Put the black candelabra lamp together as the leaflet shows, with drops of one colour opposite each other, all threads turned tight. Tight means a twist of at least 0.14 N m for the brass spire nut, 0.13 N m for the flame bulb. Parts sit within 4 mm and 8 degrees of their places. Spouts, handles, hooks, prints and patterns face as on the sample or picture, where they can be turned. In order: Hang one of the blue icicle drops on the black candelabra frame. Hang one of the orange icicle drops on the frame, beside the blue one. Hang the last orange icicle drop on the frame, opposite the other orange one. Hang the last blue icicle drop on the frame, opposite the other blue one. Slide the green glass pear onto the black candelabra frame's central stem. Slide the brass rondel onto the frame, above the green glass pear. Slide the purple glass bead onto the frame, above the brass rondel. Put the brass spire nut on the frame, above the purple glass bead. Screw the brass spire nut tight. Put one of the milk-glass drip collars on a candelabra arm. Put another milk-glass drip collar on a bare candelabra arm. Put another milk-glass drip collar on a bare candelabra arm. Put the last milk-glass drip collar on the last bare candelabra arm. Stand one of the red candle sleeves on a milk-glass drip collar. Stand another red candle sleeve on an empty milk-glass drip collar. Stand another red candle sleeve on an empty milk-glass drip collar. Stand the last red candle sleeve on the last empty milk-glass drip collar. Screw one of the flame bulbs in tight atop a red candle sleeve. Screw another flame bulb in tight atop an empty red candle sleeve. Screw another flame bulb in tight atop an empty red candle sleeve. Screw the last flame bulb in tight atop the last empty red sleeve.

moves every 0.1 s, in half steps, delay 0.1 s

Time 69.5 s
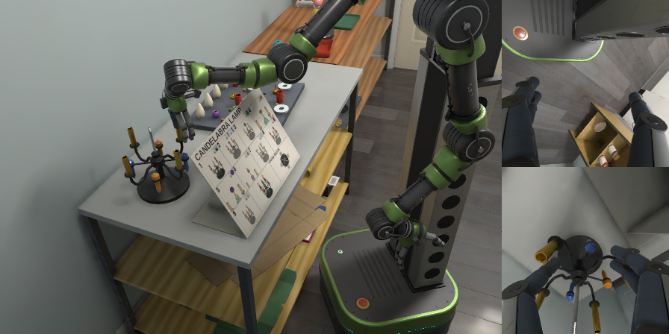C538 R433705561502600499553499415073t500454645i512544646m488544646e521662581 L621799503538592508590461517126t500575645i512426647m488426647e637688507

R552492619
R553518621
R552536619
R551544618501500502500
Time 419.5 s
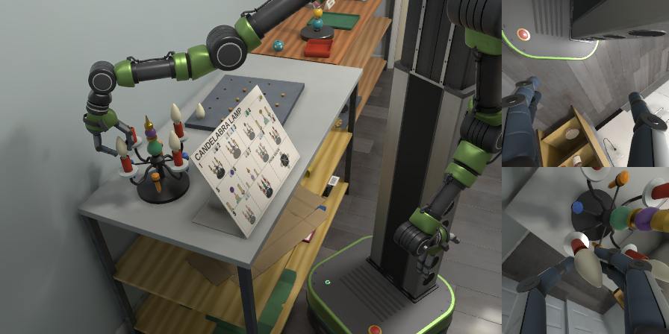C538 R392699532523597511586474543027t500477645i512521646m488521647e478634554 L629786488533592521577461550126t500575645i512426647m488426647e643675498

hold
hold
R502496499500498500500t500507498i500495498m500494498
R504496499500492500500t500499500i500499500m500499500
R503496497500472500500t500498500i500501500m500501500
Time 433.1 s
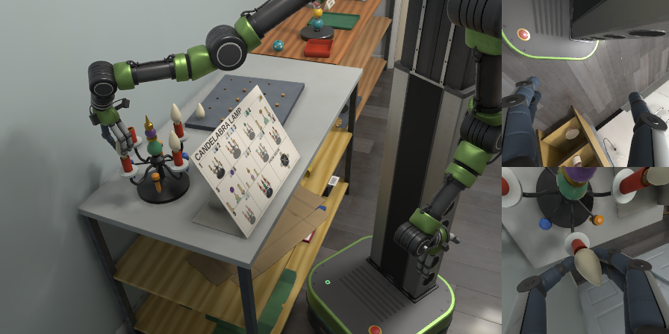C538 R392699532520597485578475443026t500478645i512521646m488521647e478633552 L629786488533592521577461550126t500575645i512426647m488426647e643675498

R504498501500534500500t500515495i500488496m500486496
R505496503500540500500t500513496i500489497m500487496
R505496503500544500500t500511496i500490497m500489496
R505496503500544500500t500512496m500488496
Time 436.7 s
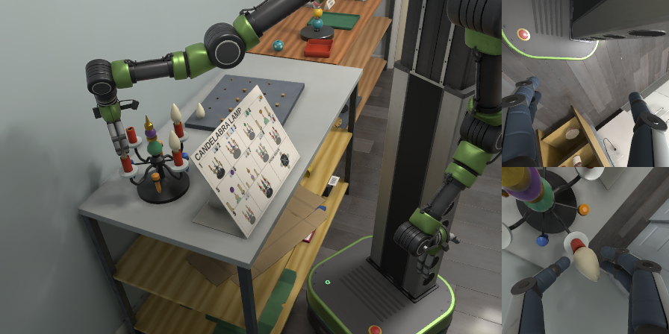C538 R392696532511597476541474413045t500469646i512531646m488531647e477631552 L629786488533592521577461550126t500575645i512426647m488426647e643675498

R500404500500440500500
R502430499500458500500
R502462501
R502486501500492500500
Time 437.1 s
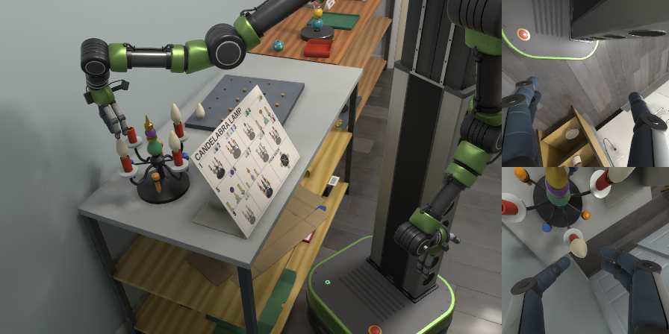C538 R392683532517597480564474428045t500469646i512531646m488531647e477632552 L629786488533592521577461550126t500575645i512426647m488426647e643675498

hold
hold
R504500505t500499500m500501500
R504506530t500491500i500508500m500509500
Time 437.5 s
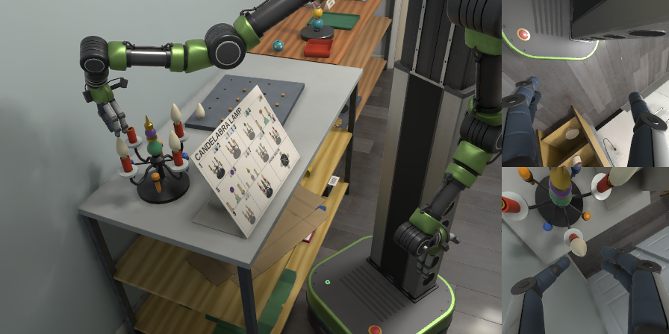C538 R392681533518597481566474430045t500469646i512531646m488531647e477632552 L629786488533592521577461550126t500575645i512426647m488426647e643675498

R505514563
R508522600i500507500m500507500
R508530624
R510534637
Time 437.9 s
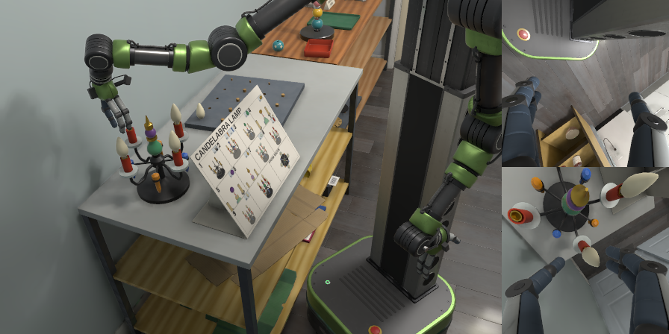C538 R392684541518597481566474430060t500461646i512538646m488538647e478635557 L629786488533592521577461550126t500575645i512426647m488426647e643675498

R513538640
R517540639
R520540638
R528544635
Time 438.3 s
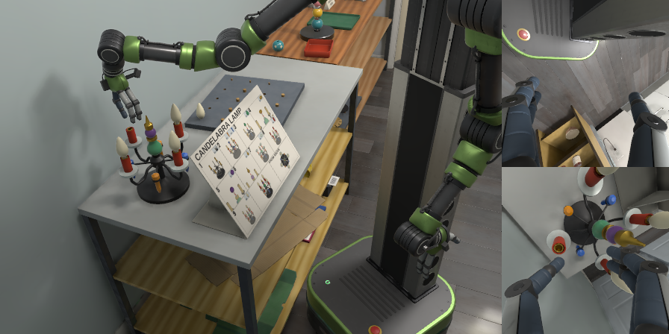C538 R394691567518596481566474430062t500460646i512539646m488539647e481642568 L629786488533592521577461550126t500575645i512426647m488426647e643675498

R532544634
R538546633
R542546632
R547548628
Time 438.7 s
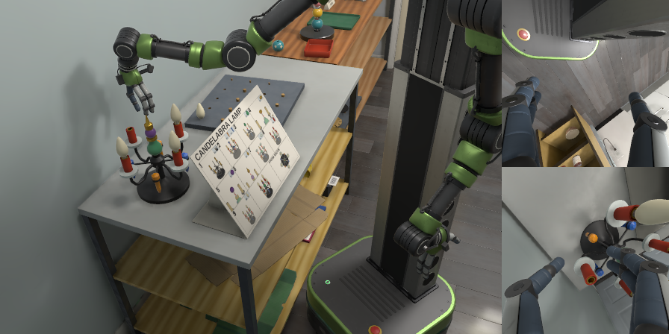C538 R399699589518596481566474430062t500460646i512539646m488539647e486648578 L629786488533592521577461550126t500575645i512426647m488426647e643675498

R551548627
R556548625
R560548624
R566548623
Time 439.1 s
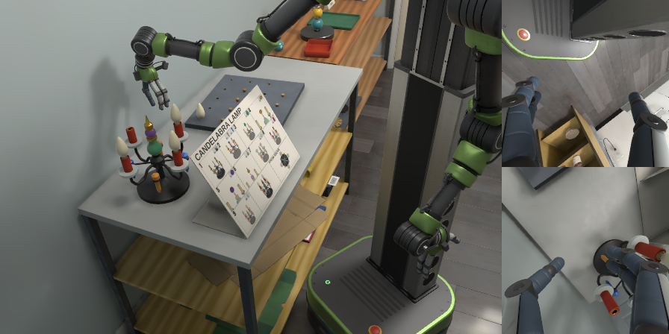C538 R405706608518596481566474430062t500460646i512539646m488539647e492653587 L629786488533592521577461550126t500575645i512426647m488426647e643675498

R569546620
R575548616
R578548613
R581548610
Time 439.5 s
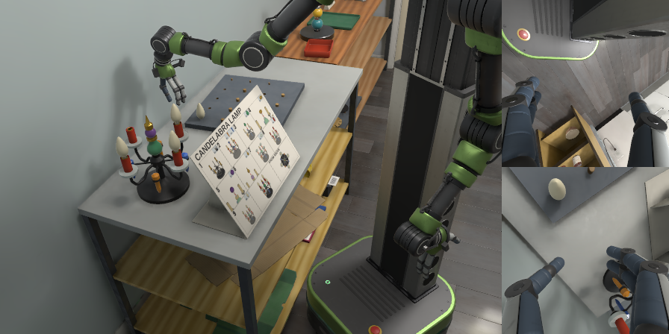C538 R418715631518596481566474430062t500460646i512539646m488539647e499657595 L629786488533592521577461550126t500575645i512426647m488426647e643675498

R582546606
R574540591
R560532572
R538518545
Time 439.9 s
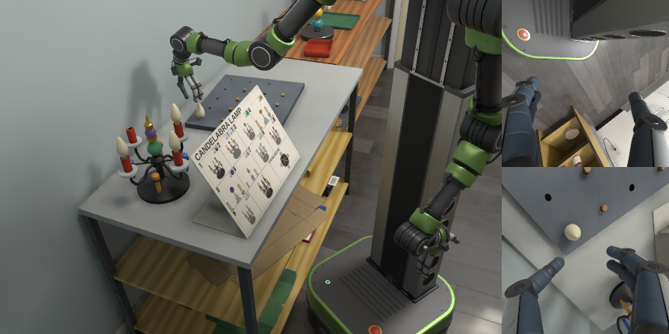C538 R430723648518596481566474430062t500460646i512539646m488539647e506660602 L629786488533592521577461550126t500575645i512426647m488426647e643675498

hold
hold
hold
hold
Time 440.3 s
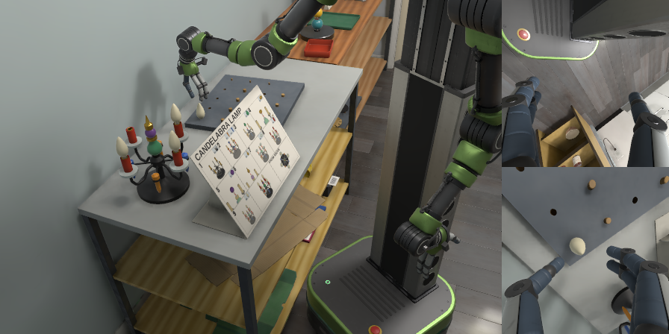C538 R434725652518597481566474430062t500460646i512539646m488539647e508661604 L629786488533592521577461550126t500575645i512426647m488426647e643675498

R502498499
hold
R500498500
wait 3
R501518498t500504500i500496500m500496500
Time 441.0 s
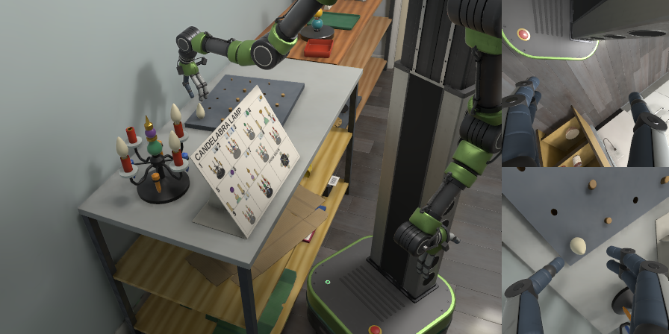C538 R433725652518597481566474430062t500460646i512539646m488539647e508661604 L629786488533592521577461550126t500575645i512426647m488426647e643675498

R501540498502502499500t500505500i500495500m500495500
R503562497t500505500m500495500
R501572498t500505500i500495500m500495500
R502570499t500505500i500495500m500495500
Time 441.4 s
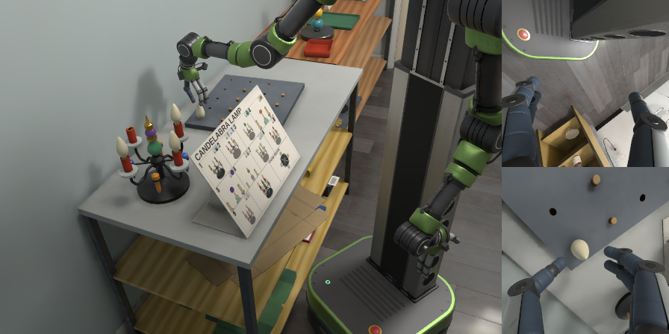C538 R433732652518597481566474429053t500465646i512535646m488535647e507660604 L629786488533592521577461550126t500575645i512426647m488426647e643675498

R502560499t500505500i500495500m500495500
R502546499501500502500t500505500i500495500m500495500
R504532499t500505500i500495500m500495500
R502516499t500505500i500495500m500495500
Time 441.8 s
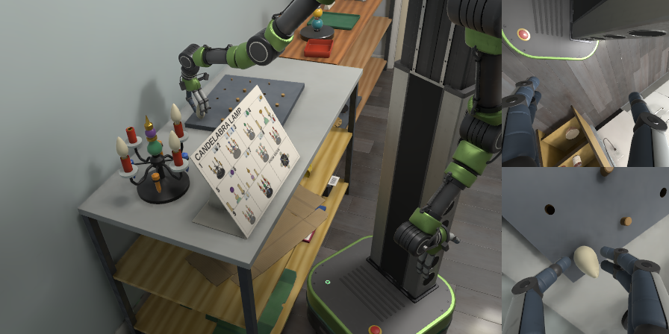C538 R433742652518597481566474429042t500470646i512529646m488529647e505658606 L629786488533592521577461550126t500575645i512426647m488426647e643675498

Rt500505500i500495500m500495500
R502500499t500505500i500495500m500495500
Rt500505500i500495500m500495500
Rt500505500i500495500m500495500
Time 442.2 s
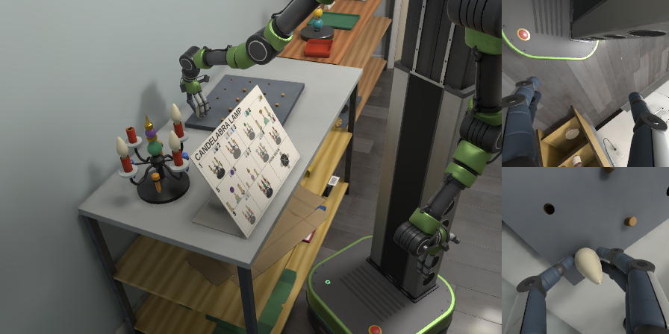C538 R433744652518597481566474429031t500476646i512524646m488524647e504657606 L629786488533592521577461550126t500575645i512426647m488426647e643675498

Rt500502500i500499500m500499500
Rt500507498i500496499m500495499
Rt500512495i500492497m500491497
Rt500515494i500489496m500488496
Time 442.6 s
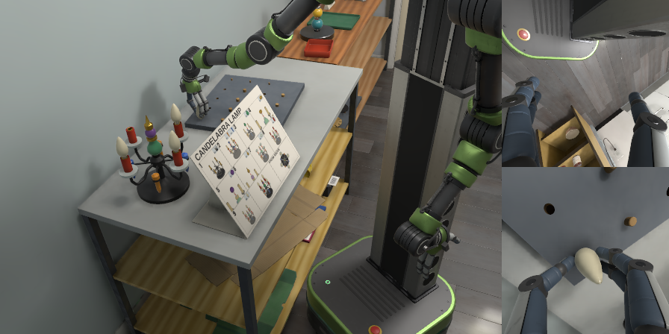C538 R433744652518597482566474429028t500478646i512523647m488523647e504657606 L629786488533592521577461550126t500575645i512426647m488426647e643675498

Rt500513495
Rt500513495i500488496m500488496
Ri500488497
R504492499
R504482499
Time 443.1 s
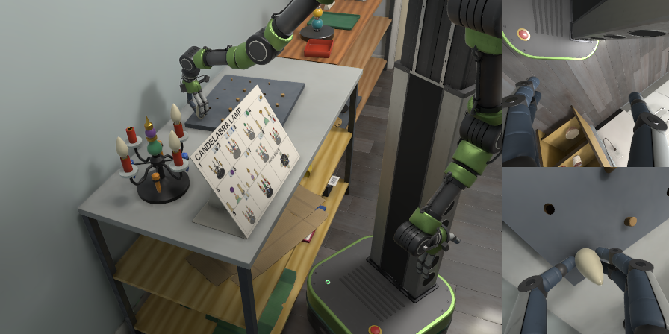C538 R433744652518597482566474429026t500479645i512522646m488522647e504657606 L629786488533592521577461550126t500575645i512426647m488426647e643675498

R502470499
R502458499
R497446488500498500500
R485432469500492500500
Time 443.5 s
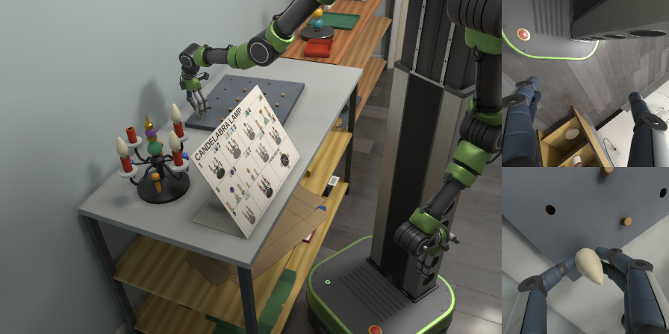C538 R433741652518597482566475429026t500479645i512522646m488522647e506659605 L629786488533592521577461550126t500575645i512426647m488426647e643675498

R469424442500488500500
R456426419500482500500
R447434403499478498500
R441438396498476499500
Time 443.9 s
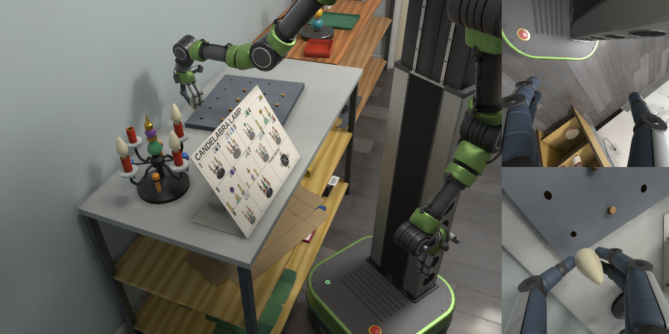C538 R429729644518597483570475433026t500479645i512522646m488522647e506661601 L629786488533592521577461550126t500575645i512426647m488426647e643675498

R440438392498476499500
R440440392498476501500
R440440392500476500500
R440440392500476500500
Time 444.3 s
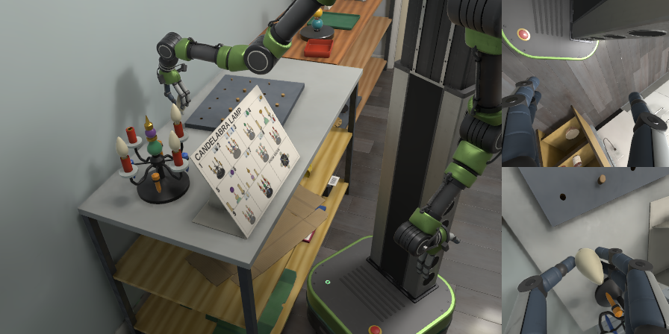C538 R419719627521597485578474443026t500479645i512522646m488522647e502660594 L629786488533592521577461550126t500575645i512426647m488426647e643675498

R440438392500476500500
R442440392498476499500
R442438392498478499500
R443438394500478500500
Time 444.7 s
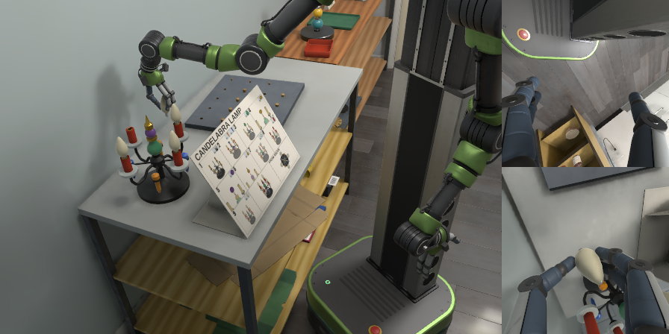C538 R409709609524597489585474455026t500479645i512522646m488522647e495655588 L629786488533592521577461550126t500575645i512426647m488426647e643675498

R443438394500476500500
R442438392500476500500
R442438392498476501500
R440438392498476501500
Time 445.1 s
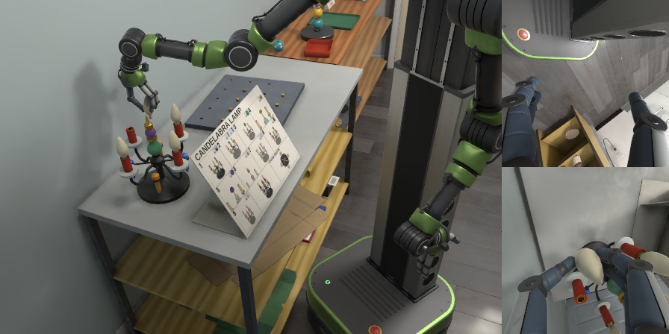C538 R400701594525596491590473465026t500479645i512522646m488522647e486648581 L629786488533592521577461550126t500575645i512426647m488426647e643675498

R447450403498478501500
R458470418500482500500
R473488443500488500500
R487496468
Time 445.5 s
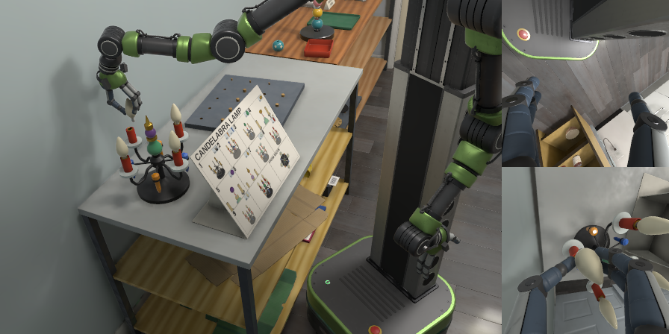C538 R389692575527596495594473479026t500479645i512522646m488522647e477637574 L629786488533592521577461550126t500575645i512426647m488426647e643675498

hold
hold
hold
R502506499
